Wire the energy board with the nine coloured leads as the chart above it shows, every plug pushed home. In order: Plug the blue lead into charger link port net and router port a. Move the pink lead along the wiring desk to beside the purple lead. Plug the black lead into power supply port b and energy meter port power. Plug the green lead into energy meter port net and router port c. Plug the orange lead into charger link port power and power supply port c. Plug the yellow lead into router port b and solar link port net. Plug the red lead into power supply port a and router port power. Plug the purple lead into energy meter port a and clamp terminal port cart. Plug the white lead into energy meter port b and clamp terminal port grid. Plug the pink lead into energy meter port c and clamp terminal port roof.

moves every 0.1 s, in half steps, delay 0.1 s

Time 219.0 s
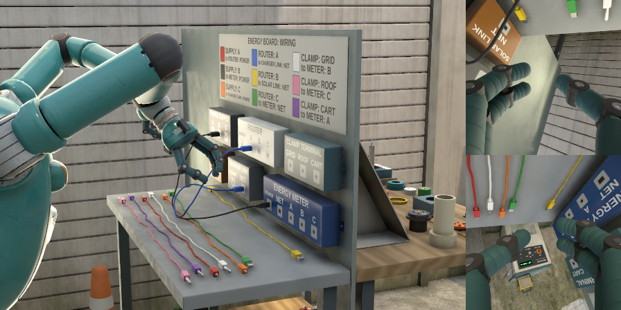C512 R483594618560573468569472566026t500478645i512521646m488521647e463525569 L449589726524573563404527505025t500522645i512479647m488479647e376525732

R517530456501536502500 L491542504500464500500
R521534457498538501500 L491542504498464501500
R523536456498538501500 L491542504498464501500e540510486
R521536457500536500500e510518493 L491542504500464500500
R521534457500536500500e502502495 L493542503500464500500
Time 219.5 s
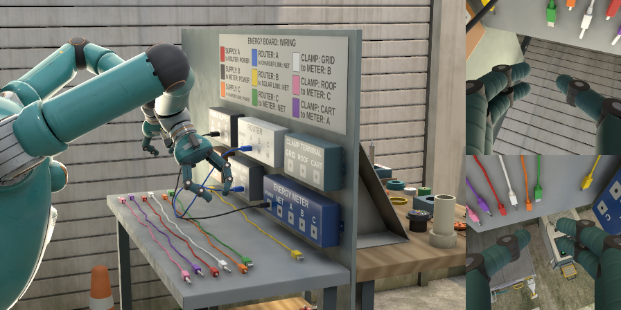C512 R488603605544574449589473538026t500478645i512521646m488521647e466530566 L445601728501574567408527471025t500522645i512479647m488479647e388529728

R523538460501534502500e504510500 L494546505498466501500
R526538466500530500500 L497546508498470501500
R530546475500520500500 L509550509500478500500
R535550485502510499500 L523552511500488500500
R539554493 L529554515
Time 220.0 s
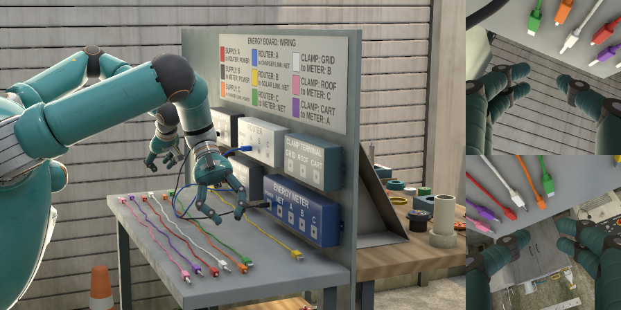C512 R494613594527574439596473510026t500478645i512521646m488521647e468535565 L444614729481574564420526446025t500522645i512479647m488479647e398536726

R539554499500500500500 L532554516
R529542501 L526542512
R518528500 L517528507e517512490
R509512500 L508512503e508504494
Le502502499
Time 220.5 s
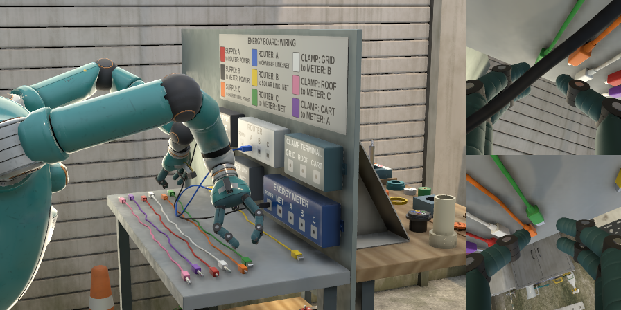C512 R503626594526574438596473509026t500478645i512521646m488521647e471544568 L451626733479574564421526444025t500522645i512479647m488479647e405543723

hold
hold
hold
hold
L498498505
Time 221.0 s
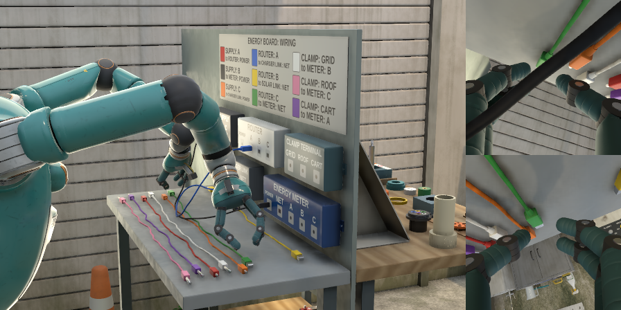C512 R503626594526574439596473509026t500478645i512521646m488521647e471545568 L451627733480574564421526444025t500522645i512479647m488479647e405544723

L497494512
L494490516500498500500
L493488519
L494490516501498497500
L495494513
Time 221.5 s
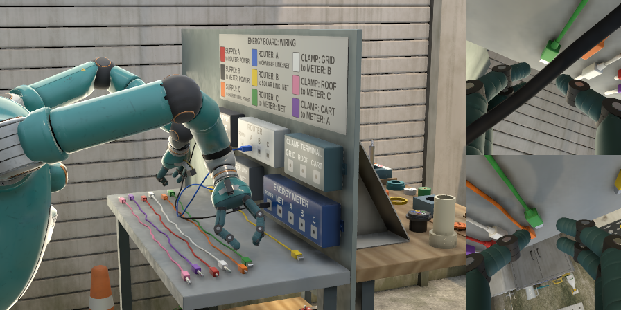C512 R503626594526574439596473509026t500478645i512521646m488521647e471545568 L450624736479574563422526443025t500522645i512479647m488479647e403543725

hold
hold
L500498500
hold
L500500500
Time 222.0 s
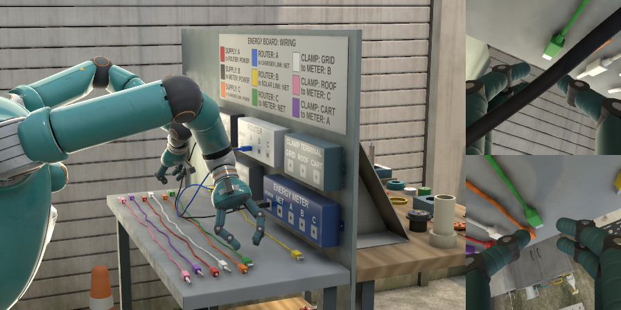C512 R503626594526574439596473509026t500478645i512521646m488521647e471545568 L450624738480574564422527443025t500522645i512479647m488479647e402542726

hold
R497504495500504500500t500502499i500498499m500497499 L501506497t500499500i500502500m500501500
R494510487500508500500t500509497i500493498m500492498 L504516494
R496514482500510500500t500504499i500498499m500497499 L505526491501500502500i500501500
R501518484t500510497i500492498m500492498 L504532494
R503522488t500496502i500502501m500503501 L503532496
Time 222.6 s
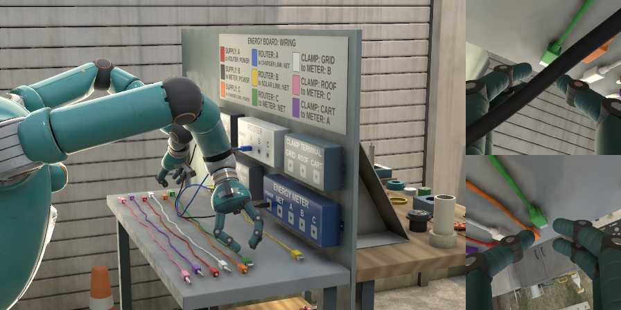C512 R502628591523574437596473504016t500483643i512517645m488516646e472546567 L450627736479574564422527443023t500521645i512481647m488480647e403544725

R502524490i500503502 L499528503500502500500
R501522493 L497522504e505506497
R501518497i500502501e500504504 L499516503
R502512499 L500510500
L500510500
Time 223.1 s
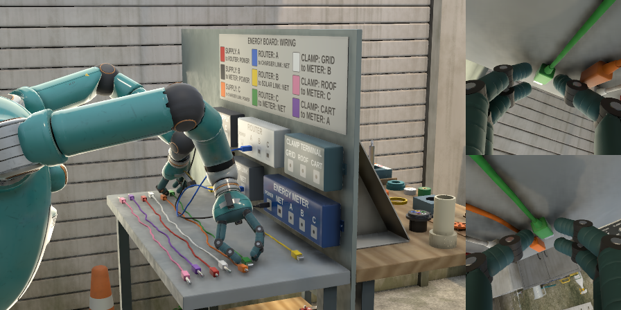C512 R503633589523574437596473504020t500482645i512519647m488519646e472548566 L450633737480574564422527444022t500519645i512481647m488480647e406547724

Rt500497501 Lt500503501
Rt500496502
Rt500495502 Lt500505502
R503508501t500501502i500495500m500495500 Lt500498502i500505500m500506500
R504506503 L503506501t500498501
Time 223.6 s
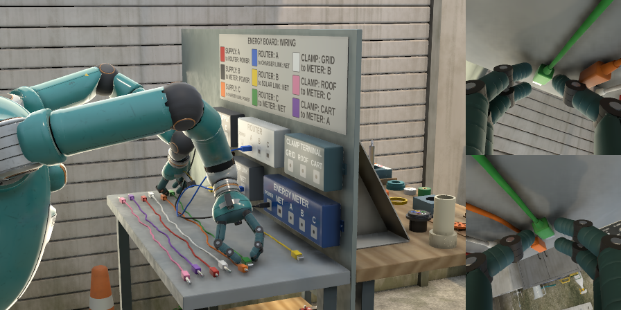C512 R502633589523574437596474504020t500482644i512519647m488519646e472548567 L450633737479574564421526444020t500518645i512481647m488480647e406547724

Rt500502501i500495500 Lt500497501i500505500m500506500
Rt500503501i500495500m500495500 Lt500496501i500506500m500506500
Rt500501501i500495500m500495500 Lt500502501i500501500m500506500
Rt500498501i500499500m500495500 Lm500506499
Ri500500499m500495500 Lm500506499
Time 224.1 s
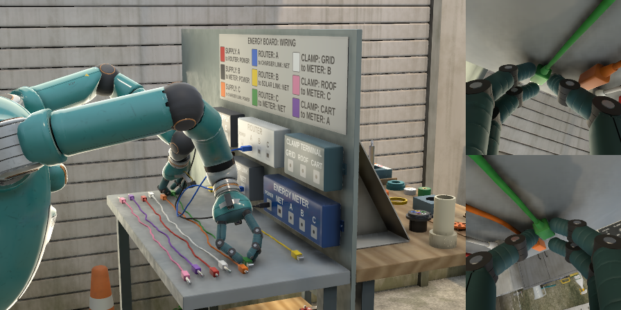C512 R502633589523574437596474504010t500486645i512514648m488512647e472548567 L450634736480574564421527444009t500513645i512484648m488490647e406547724

Rm500495500 Lt500494498i500507498m500505498
Rm500495500 Lt500479490i500519492m500515493
Rm500495500 Lt500467480i500528486m500523487
R502502499m500495500 L500502500t500466476i500532483m500524486
R502498499m500494500 L500496500t500469479i500534482
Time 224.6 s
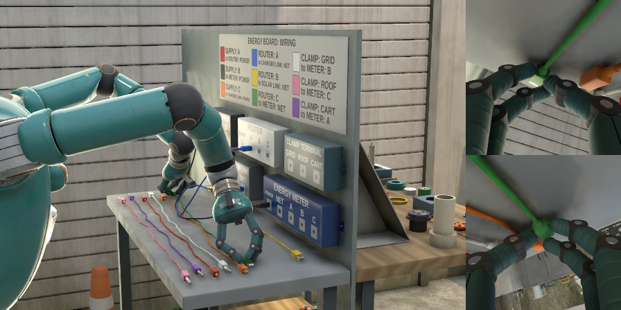C512 R503633589523574437596473504009t500485645i512515647m488506647e472548567 L450634737480574564422527444000t500508643i512484647m488503642e406548724

R495488498t500506498i500495498m500494497 L495486498i500535481
R480474496t500522490i500483493m500484491 L486474493t500474483i500534481m500513491
R458462491t500532481i500474488m500477485 L467464482t500479488i500531485m500509495
R435458484t500524486i500478490m500485491 L445458473t500484492i500526488m500505497
R417460480500498500500t500517491i500481493m500492496e489458472 L428460466t500489496i500522491m500501500
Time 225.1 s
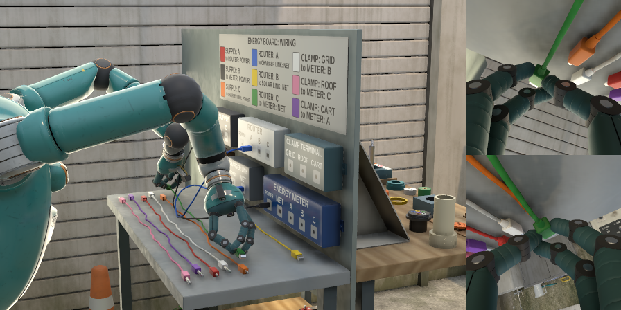C512 R496627588523574437596473504000t500491643i512515647m488495642e471544564 L445627734480574564422527444000t500507643i512484648m488504641e402544726

R411468476500494500500t500515493i500482493m500494497e487458473 L417468460498502501500t500487494i500522490m500503499e455468517
R413476475500486500500t500518490i500479491m500491495e488464475 L411474458499510503500t500483491i500525489m500506497e453472518
R423480479502476499500t500522488i500476489m500488493e487468477 L414474459501518502500t500478487i500528486m500509494e451474519
R439478487502470499500t500525485i500473487m500486491 L433466461500526500500t500475485i500530485m500512493e455476513
R457466498502466499500 L462450467500530500500t500473482i500533482m500513491e459470506
